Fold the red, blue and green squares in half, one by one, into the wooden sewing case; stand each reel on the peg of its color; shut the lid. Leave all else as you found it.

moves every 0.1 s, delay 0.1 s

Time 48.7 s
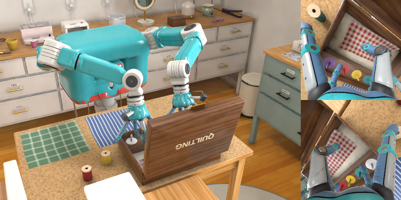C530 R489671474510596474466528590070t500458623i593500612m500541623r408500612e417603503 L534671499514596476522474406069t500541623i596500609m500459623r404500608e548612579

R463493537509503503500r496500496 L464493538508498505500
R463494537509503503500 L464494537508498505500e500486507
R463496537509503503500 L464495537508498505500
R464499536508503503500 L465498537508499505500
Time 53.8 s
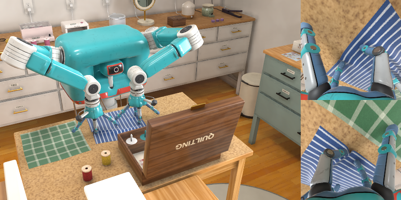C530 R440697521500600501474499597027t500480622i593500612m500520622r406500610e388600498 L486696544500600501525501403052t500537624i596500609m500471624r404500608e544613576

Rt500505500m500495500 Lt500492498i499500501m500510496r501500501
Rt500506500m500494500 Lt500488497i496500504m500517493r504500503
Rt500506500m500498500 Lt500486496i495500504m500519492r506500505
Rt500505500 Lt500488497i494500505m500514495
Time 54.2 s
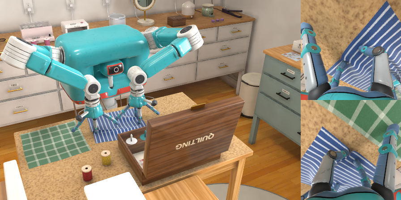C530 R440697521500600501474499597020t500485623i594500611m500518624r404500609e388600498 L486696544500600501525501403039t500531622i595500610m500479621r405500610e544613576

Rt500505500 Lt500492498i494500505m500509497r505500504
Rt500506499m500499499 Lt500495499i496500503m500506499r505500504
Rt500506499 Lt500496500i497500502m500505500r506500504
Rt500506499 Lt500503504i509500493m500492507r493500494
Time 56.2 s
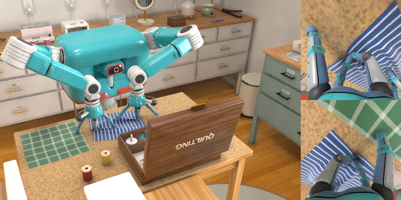C530 R440697521500600501474499597000t500498621i577500621m500512621r421500620e388600498 L486696544499600501525501403000t500509622i589500614m500499623r408500612e544613576

Rr503500501 Li498500501m500514490r505500504
Rr502500501 Li498500501r506500504
Li497500502r506500504
Li495500503r505500503
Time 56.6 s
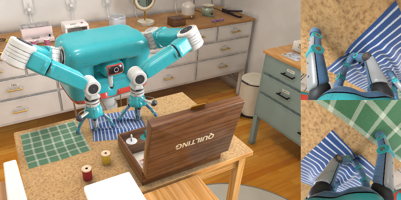C530 R440697521500600501474499597000t500498621i576500622m500512621r424500621e388600498 L486696544500600501525501403000t500508622i585500617m500501621r413500616e544613576

Lr505500503
hold
Li498500501
Li498500501r502500501
L500498500
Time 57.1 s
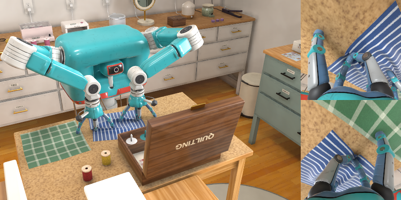C530 R440697521500600501474499597000t500498621i576500622m500512621r425500622e388600498 L486696544500600501525501403000t500509622i580500620m500501621r420500620e544613576

L500492500i498500501
L500485500r501500500e498489503
L500488500t500490494e499490503
Li499500500r502500501e500497501
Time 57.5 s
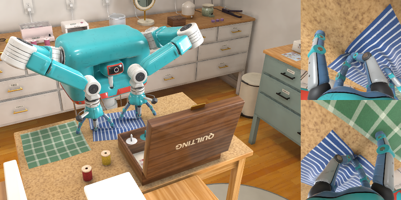C530 R440697521500600501474499597000t500498621i576500622m500512621r425500622e388600498 L486693544500600501525501403000t500509622i579500621m500501621r422500621e544611577

L500498501r503500501
Li499500500
Li498500501
Lm500514490
Lt500501498i504500498m500500496r494500497
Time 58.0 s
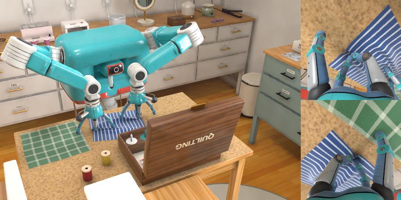C530 R440697521500600501474499597000t500498621i576500622m500512621r425500622e388600497 L486692544500600501525501403000t500509622i576500621m500501621r425500622e544610577

Lt500520502i512500493m500475503r488500494
Lt500530502i515500490m500460503r484500491
Li514500491m500465503
Lt500517500i509500493m500474500r491500493
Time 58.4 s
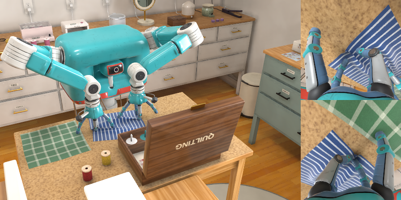C530 R440697521500600501474499597000t500498621i576500622m500512621r425500622e388600497 L486692544500600501525501403042t500531624i588500615m500476624r412500615e544610577

Lt500508499i506500495m500487499
hold
Li502500498r497500497
Lt500499500i502500498m500500499
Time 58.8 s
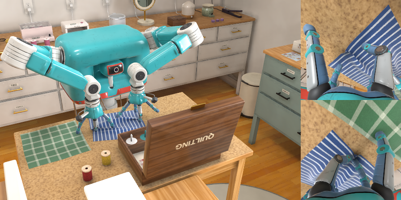C530 R440697521500600501474499597000t500498621i576500622m500512621r425500622e388600497 L486692544500600501525501403071t500543623i592500612m500458623r407500612e544610577

Lt500499500i502500498m500501500r497500497
hold
Li504500496
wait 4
L500499500
hold
hold
hold
L500505501
L500510501
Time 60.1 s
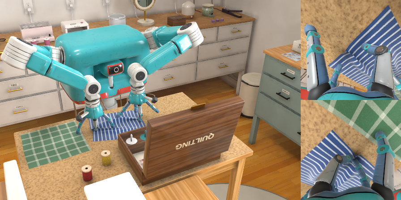C530 R440697521500600501474499597000t500498621i576500622m500512621r425500622e388600497 L487692544500600501525501403070t500542623i592500612m500459623r408500612e544610577

L499510500
L499506500
L499503501
L500502501
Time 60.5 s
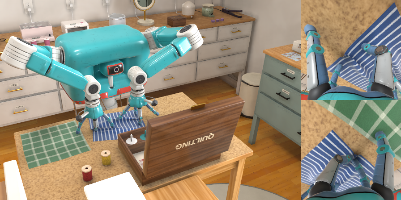C530 R440697521500600501474499597000t500498621i576500622m500512621r425500622e388600497 L487696544500600501525501403069t500541623i592500612m500459623r408500612e543612576

hold
hold
L500501501t500495500m500505500
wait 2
Lt500498500m500505500
Lt500500501
Lt500499500
Lt500499500m500505500
L500501501m500505500
hold
Lm500505500
Lt500499500
Lm500506500
hold
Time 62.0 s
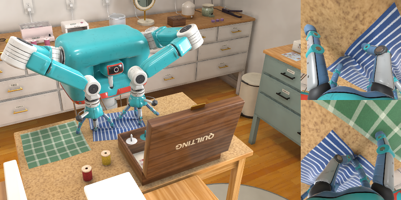C530 R440697521500600501474499597000t500498621i576500622m500512621r425500622e388600497 L487696544500600501525501403066t500542623i592500612m500462624r408500612e543612576

hold
Lt500496500m500506499
Lt500491499i502500498m500513497r498500498
Lt500486497i499500501m500520494r501500501
Lt500484496i497500502m500519494r504500503
Lt500485497i496500503m500514496r504500503
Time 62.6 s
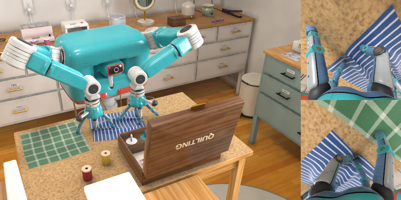C530 R440697521500600501474499597000t500498621i576500622m500512621r425500622e388600497 L487696543500600501525501403044t500533622i590500614m500476620r409500613e543612576

Lt500501502i506500495m500495504r494500495
Lt500501503m500495505
Lt500501502m500497504
Lt500499502i503500497
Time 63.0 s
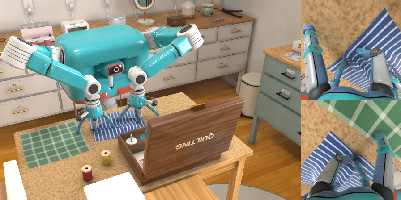C530 R440697521500600501474499597000t500498621i576500622m500512621r425500622e388600497 L487696544500600501525501403033t500525622i594500610m500478622r406500610e543612576

Lt500498501m500503501
Lt500497501m500504501
Lt500496500m500505500
Lt500495500m500506500
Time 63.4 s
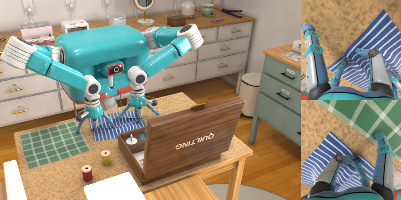C530 R440697521500600501474499597000t500498621i576500622m500512621r425500622e388600497 L487696544500600501525501403032t500524623i594500611m500479624r404500609e543612576

Lt500495500m500501499
Lt500495500
Lt500495500
Lt500495500
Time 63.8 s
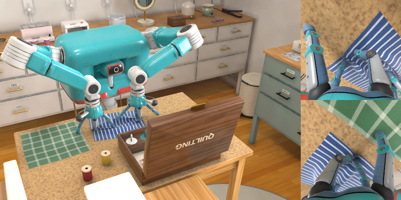C530 R440697521500600501474499597000t500498621i576500622m500512621r425500622e388600497 L487696544500600501525501403025t500519623i593500611m500480623r404500609e544612576

Lt500497499m500504499
Lt500492496i501500499m500512495r502500501
Lt500488493i498500502m500518491r505500504
Lt500488494i496500503m500516492r505500504
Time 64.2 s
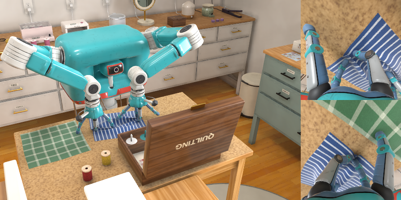C530 R440697521500600501474499597000t500498621i576500622m500512621r425500622e388600497 L487696544500600501525501403013t500514622i593500612m500487621r406500610e543612576

Lt500493497i495500504r505500504
Li495500503m500506498r505500504
Li495500503r506500504
Lt500495498i496500503m500507497r506500504
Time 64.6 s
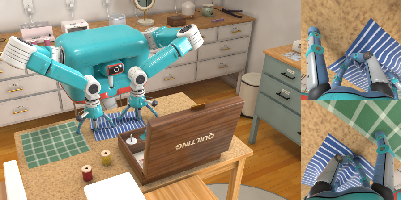C530 R440697521500600501474499597000t500498621i576500622m500512621r425500622e388600497 L487697544500600501525501403001t500508619i587500616m500494618r411500615e543612576

Lt500493497i494500503m500507496r506500504
Li495500503m500508496r506500503
Li498500501r505500503
Li497500501r504500502
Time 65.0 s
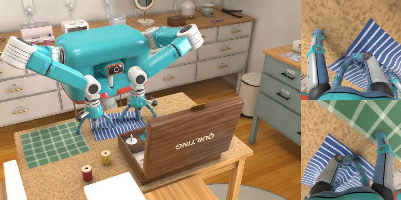C530 R440697521500600501474499597000t500498621i576500622m500512621r425500622e388600497 L487696544500600501525501403000t500508620i581500620m500494618r419500619e543612576

R500497500 L499498500r504500502
R499490501 L499489500t500493496i497500501
R499480501e493487507 L499479500i497500501m500509495r503500501
R499468501 L498467501
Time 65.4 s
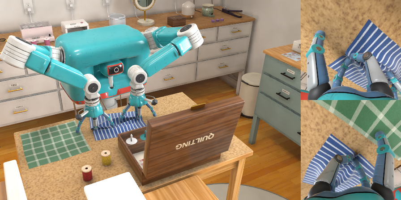C530 R440695521500600501474499597000t500498621i576500622m500512621r425500622e387599498 L487694543500600501525501403000t500508620i578500621m500494619r423500621e543611576

R500459501499500501500 L499459501i498500501
R500456501 L499456500r501500500
R500456501 L499456500
R500456501 L499456500
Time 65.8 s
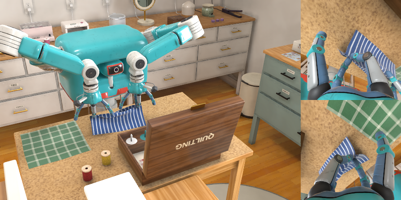C530 R440678521499600501474499597000t500498621i576500622m500512621r425500622e381591503 L486677544499600501525501403000t500508620i576500622m500495619r425500622e544603580

R500455501 L499455500t500492496
R501455501e487486513 L499455500
R502456499e491486513 L502456498500499499500m500509495
R507458494499500500500 L507458495499499499500
